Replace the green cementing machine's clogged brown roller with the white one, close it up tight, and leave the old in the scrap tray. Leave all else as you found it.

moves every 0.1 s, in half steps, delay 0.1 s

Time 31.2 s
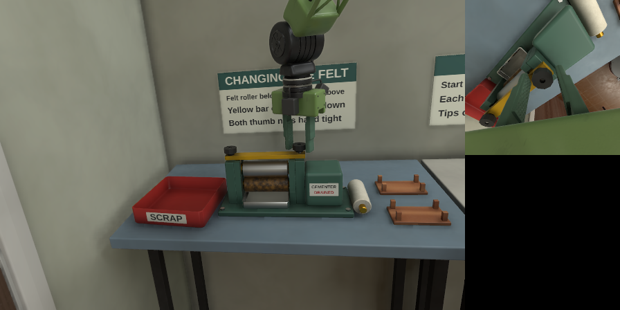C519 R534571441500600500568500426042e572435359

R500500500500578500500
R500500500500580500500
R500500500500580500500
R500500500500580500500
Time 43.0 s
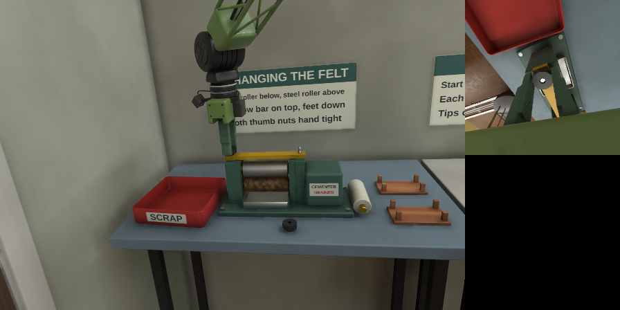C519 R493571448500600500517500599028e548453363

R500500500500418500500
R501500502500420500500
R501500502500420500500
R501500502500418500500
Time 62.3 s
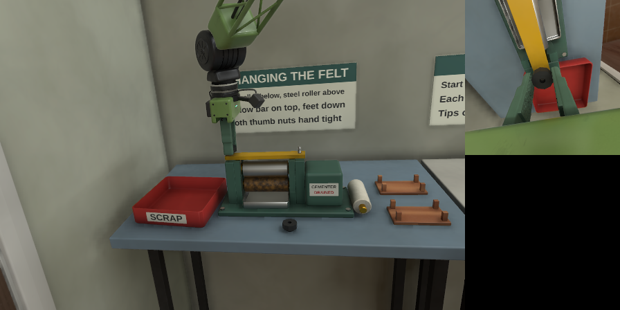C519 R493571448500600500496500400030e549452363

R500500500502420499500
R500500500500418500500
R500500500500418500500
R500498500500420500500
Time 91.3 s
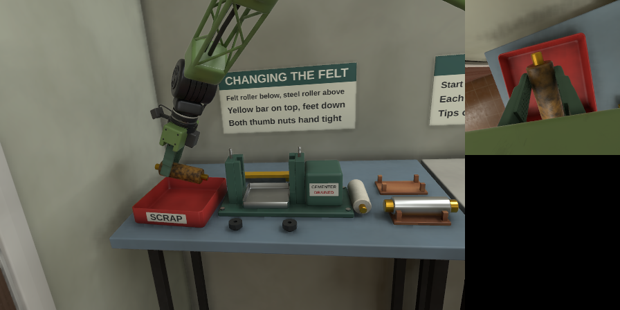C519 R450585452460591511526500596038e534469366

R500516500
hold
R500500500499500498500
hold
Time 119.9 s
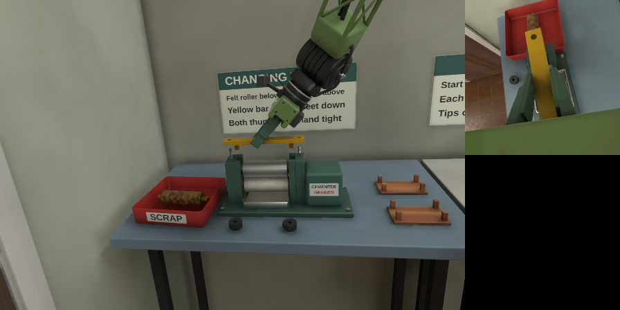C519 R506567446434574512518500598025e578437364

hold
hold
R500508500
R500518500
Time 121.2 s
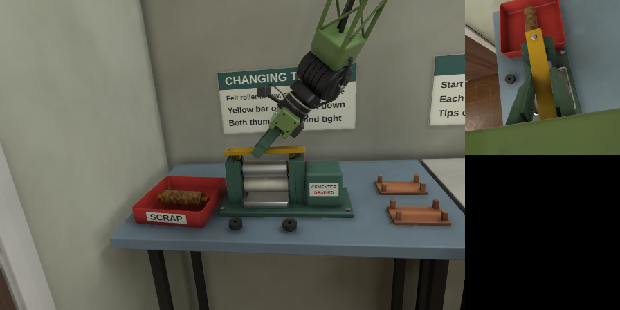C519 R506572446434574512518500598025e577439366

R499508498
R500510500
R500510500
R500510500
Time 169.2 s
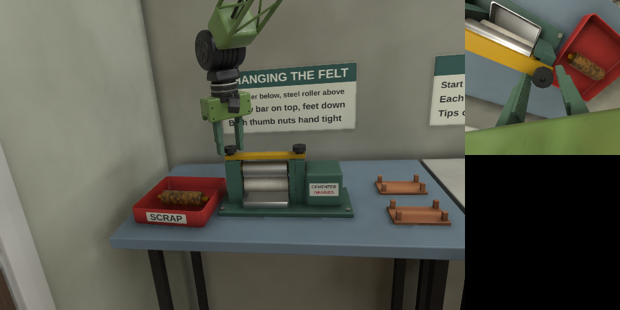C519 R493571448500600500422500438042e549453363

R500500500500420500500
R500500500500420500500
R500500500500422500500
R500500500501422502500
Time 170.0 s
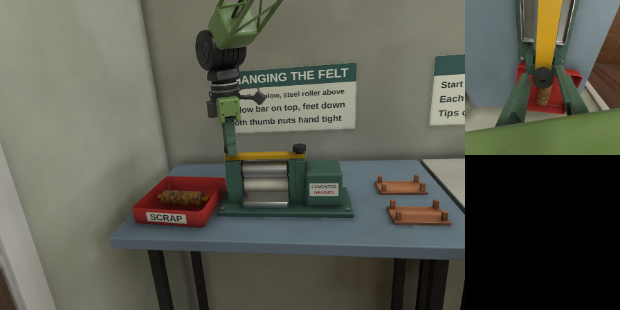C519 R493571448499600500531500405042e549452363

R500500500500420500500
R500500500500422500500
R500500500500422500500
R500500500500420500500
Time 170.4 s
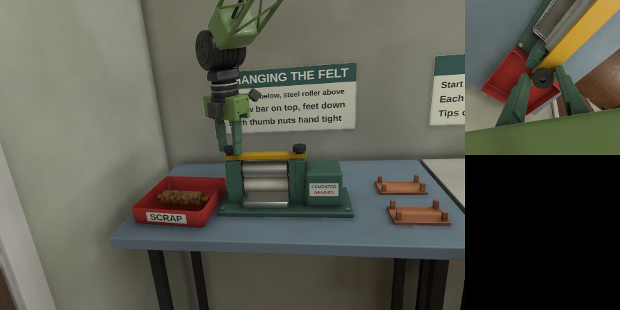C519 R493571448500600500579500439042e549453363

R500500500500420500500
R500500500500420500500
R500500500500420500500
R500500500500420500500
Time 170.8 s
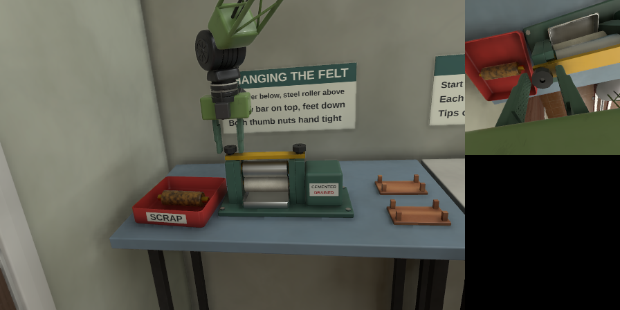C519 R493571448500600499600500495042e549453363

R500500500501430502470
R500500500501456502500
R500500500500480500500
hold
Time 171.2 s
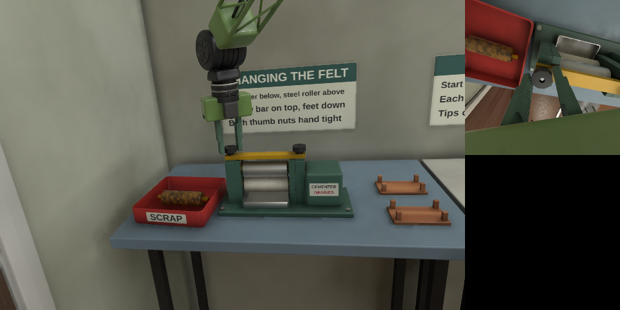C519 R493571448500600500595500531030e549452363

hold
hold
hold
R500500500500534500500
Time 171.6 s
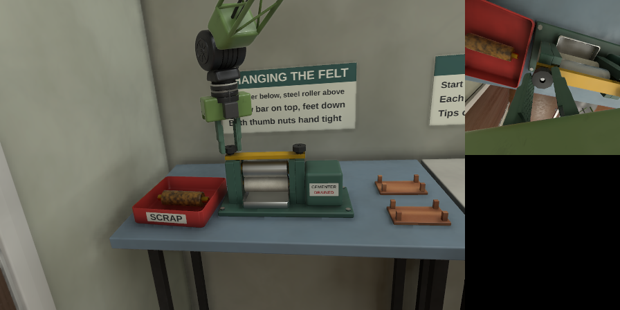C519 R493571448500600500595500531030e549453363

R500500500500568500500
R500500500500580500500
R500500500500580500500
R500500500500580500500
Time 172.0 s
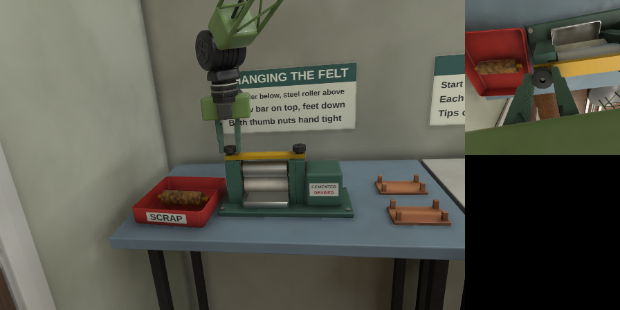C519 R493571448500600500597500477030e549452363

R500500500500580500500
R500500500500580500500
R500500500500580500500
R500500500500582500500
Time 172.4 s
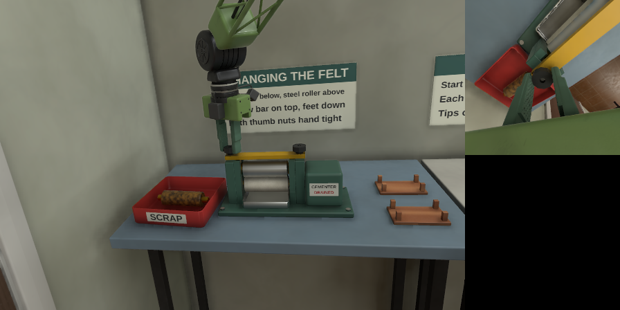C519 R493571448499600500566500425030e549452363

R500500500499582498500
R500500500499580498500
R498500501500580500500
R498500501500580500500
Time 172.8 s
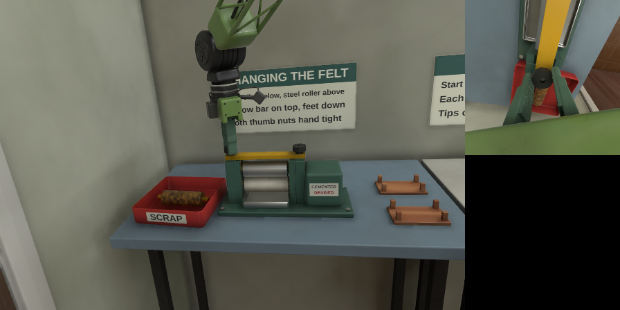C519 R493571448500600500511500401029e549452363

R498500501500580500500
R498500501500580500500
R498500501500580500500
R498500501500580500500
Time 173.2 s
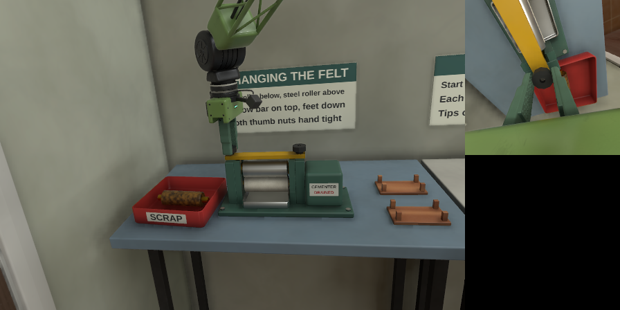C519 R493571448500600500452500412029e548453363

R500500500500580500500
R500500500500580500500
R500500500500582500500
R500500500500582500500
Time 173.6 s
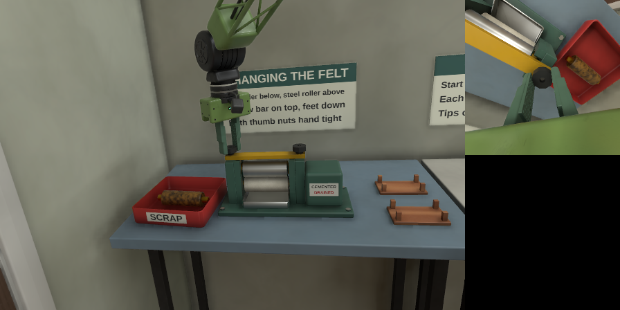C519 R493571448500600500410500456028e548453363

R500500500500580500500
R500500500500580500500
R500500500500580500500
R500500500500580500500
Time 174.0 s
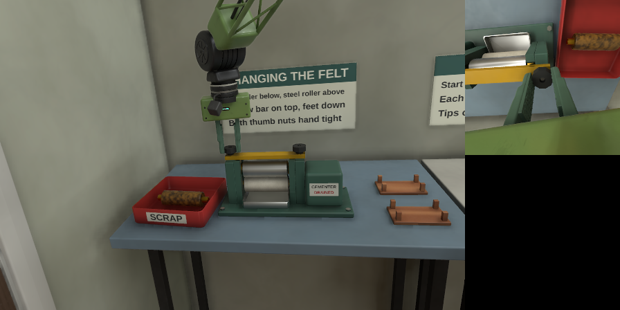C519 R493571448500600500401500515028e548453363

R500500500500580500500
R500500500500580500500
R500500500500580500500
R500500500500580500500
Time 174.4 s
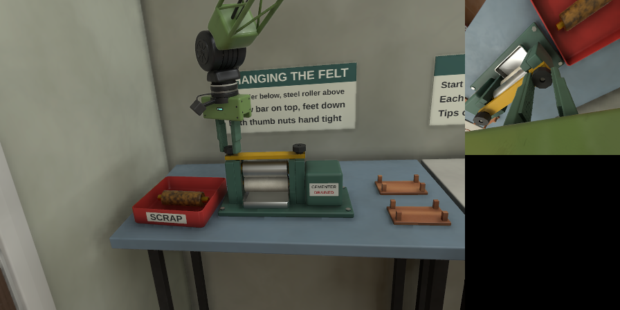C519 R493571448500600500428500569028e549453363

R500500500500580500500
R500500500500582500500
R500500500500582500500
R500500500500580500500
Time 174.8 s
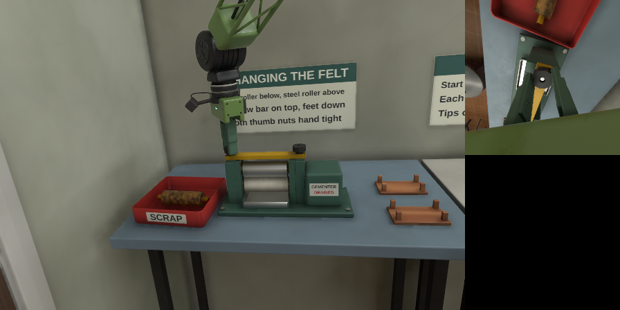C519 R493571448500600500481500598028e549452363

R500500500500580500500
R500500500500580500500
R500500500500580500500
R500500500500580500500
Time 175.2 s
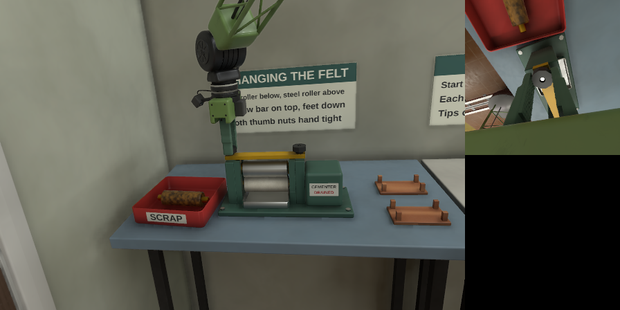C519 R493571448500600500540500591028e549452363

R498500501500570500514
R498500501500540500500
R500500500
hold
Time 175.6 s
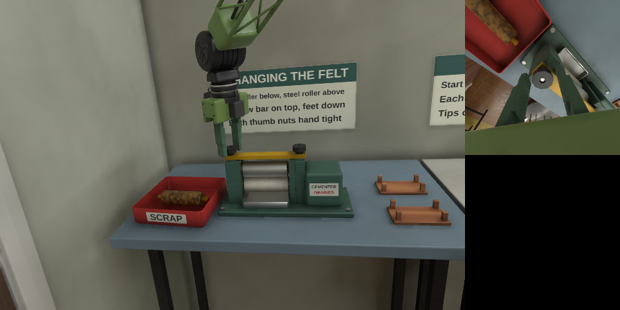C519 R493571448500600500568500573042e549452363

hold
hold
R500500500500466500500
R500500500500434500500
R500500500500422500500
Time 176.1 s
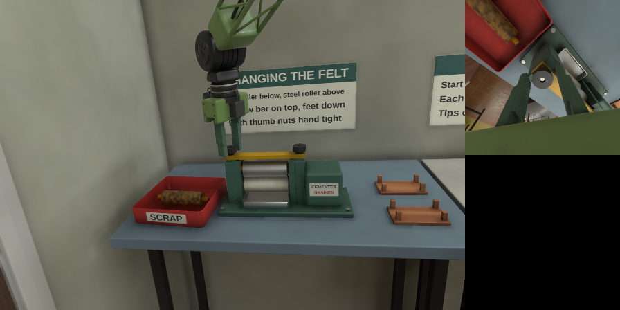C519 R493571448500600500554500584042e549452363

R500500500500420500500
R500500500500420500500
R500500500500420500500
R500500500500420500500
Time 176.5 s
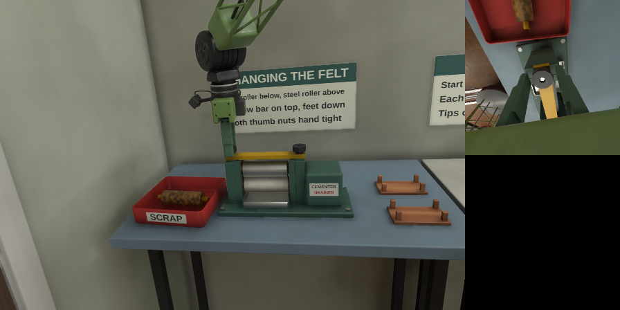C519 R493571448500600500497500600042e549452363

R500500500500420500500
R500500500500420500500
R500500500500420500500
R500500500500422500500
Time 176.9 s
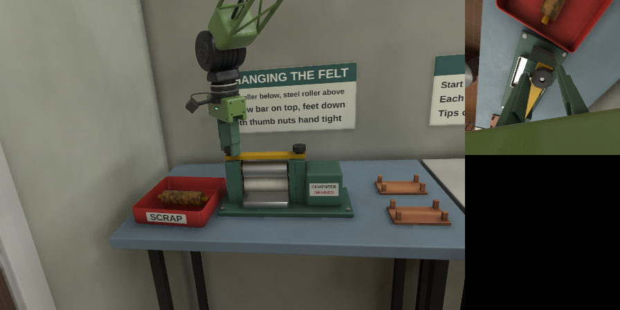C519 R493571448500600500440500580042e549453363

R500500500500422500500
R500500500500420500500
R500500500500420500500
R500500500500420500500
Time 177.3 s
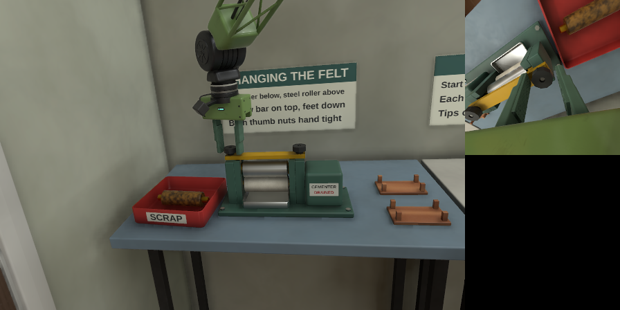C519 R493571448500600500405500532042e549453363

R500500500500420500500
R500500500500420500500
R500500500500420500500
R500500500500422500500
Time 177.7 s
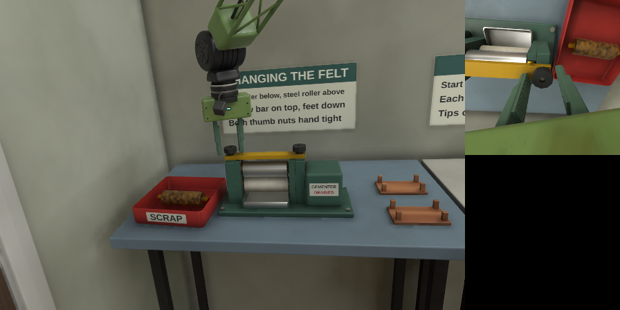C519 R493571448500600500404500472042e549453363

R500500500500422500500
R500500500500420500500
R500500500500420500500
R500500500500420500500
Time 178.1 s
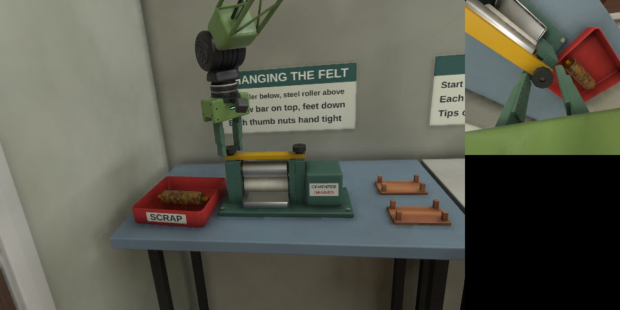C519 R493571448500600500437500422042e548453363

R500500500500420500500
R500500500500420500500
R500500500500420500500
R500500500500420500500
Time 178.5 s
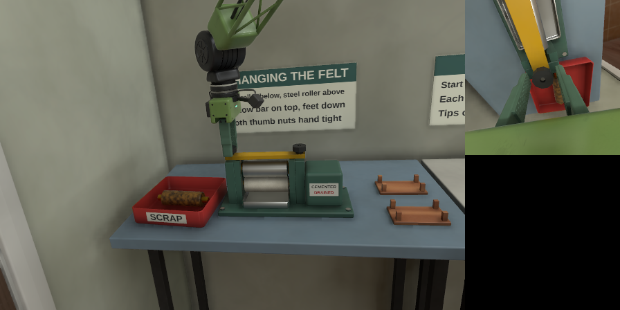C519 R493571448500600500493500400042e548453363

R500500500500422500500
R500500500500422500500
R500500500501420502500
R500500500501420502500
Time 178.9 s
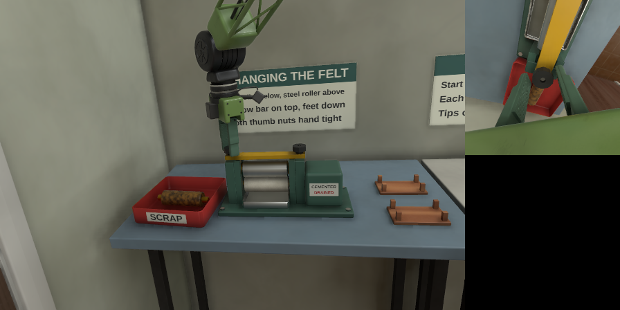C519 R493571448500600500551500414042e549453363

R500500500500420500500
R500500500500420500500
R500500500500420500500
R500500500500420500500
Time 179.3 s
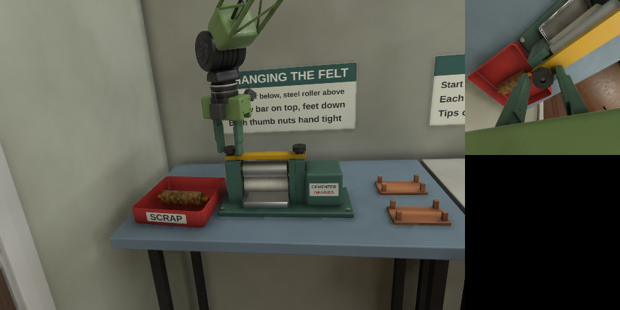C519 R493571448500600500591500458042e549452363

R500502500500422500500
R500500500500422500500
R500498500500428500469
R500500500500454500500
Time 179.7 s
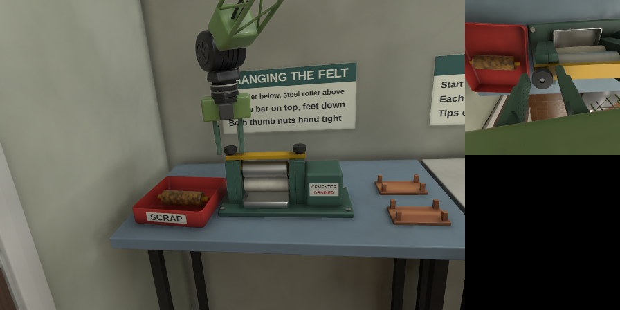C519 R493571448500600500599500517042e549453363

R500500500500480500500
hold
hold
hold
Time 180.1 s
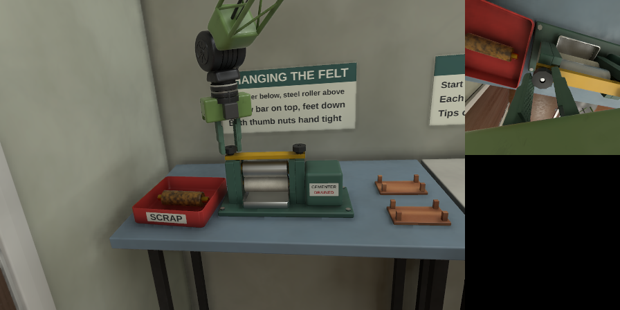C519 R493571448500600500595500531030e549453363

hold
R500500500500534500500
R500500500500568500500
R500500500500580500500
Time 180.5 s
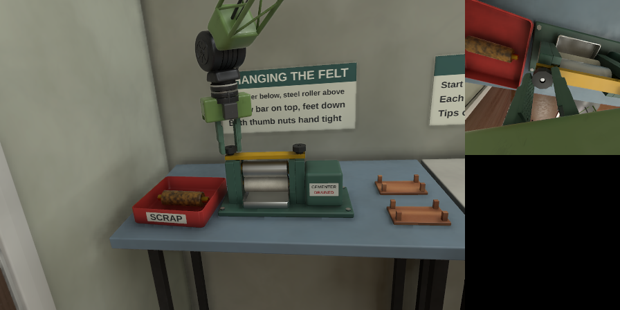C519 R493571448500600500599500514029e549453363

R500500500500580500500
R500500500500580500500
R500500500500580500500
R500500500500582500500
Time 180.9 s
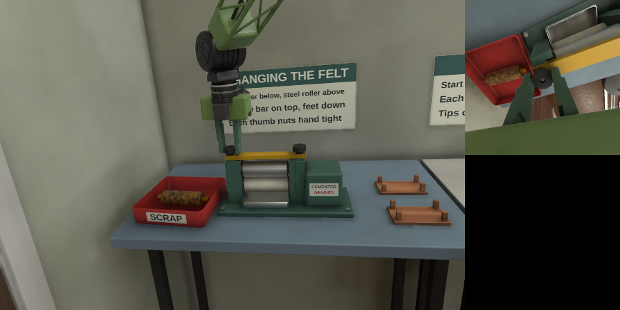C519 R493571448500600500589500455029e549453363

R500500500500582500500
R500500500500580500500
R500500500500580500500
R500500500500580500500
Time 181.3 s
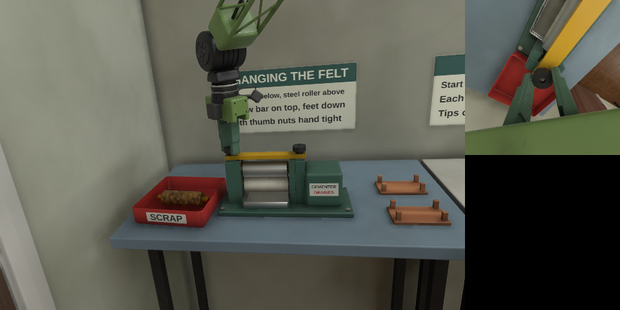C519 R493571448500600500547500412029e549452363

R498500501500580500500
R498500501500580500500
R498500501500580500500
R500500500500580500500
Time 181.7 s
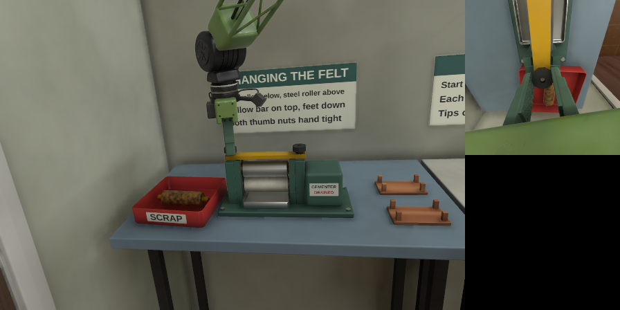C519 R493571448500600500488500401028e548453363

R500500500500580500500
R500500500500582500500
R500500500500582500500
R500500500500580500500
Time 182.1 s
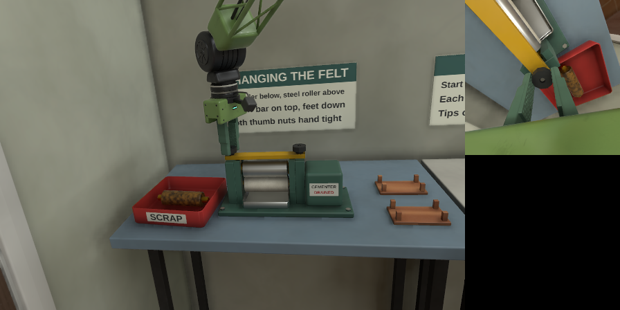C519 R493571448500600500433500426028e548453363

R500500500500580500500
R500500500500580500500
R500500500500580500500
R500500500500580500500
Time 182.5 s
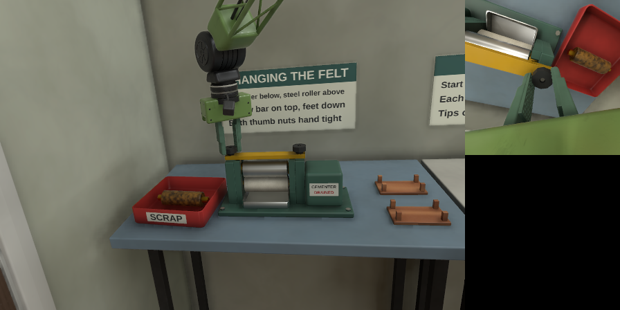C519 R493571448500600500403500478028e548453363

R500500500500580500500
R500500500500580500500
R500500500500582500500
R500500500500582500500
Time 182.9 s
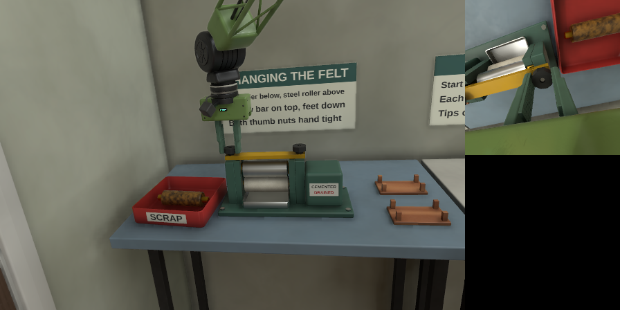C519 R493571448500600500407500538028e548453363

R500500500500580500500
R500500500500580500500
R500500500500580500500
R500500500500580500500
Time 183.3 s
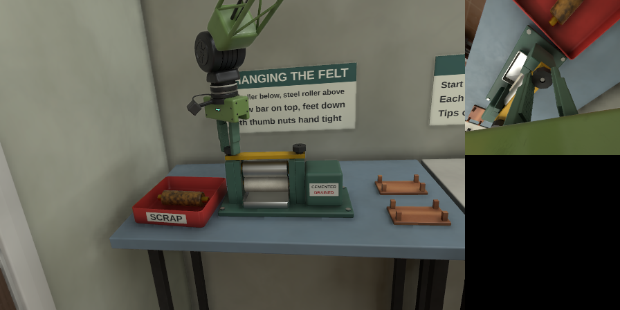C519 R493571448500600500446500584028e548453363

R500500500500580500500
R500500500500580500500
R500500500500580500500
R500500500500578500500
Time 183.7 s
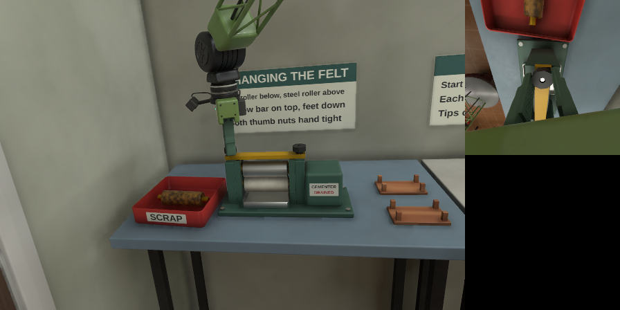C519 R493571448500600500504500600028e548453363

R500500500500564500500
R500500500500548500500
R500500500500540500500
R500500500500536500500
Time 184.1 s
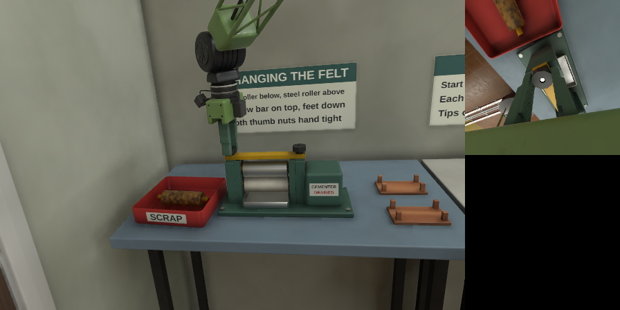C519 R493571448500600500545500589028e548453363

R500500500500528500500
R500500500500494500500
hold
hold
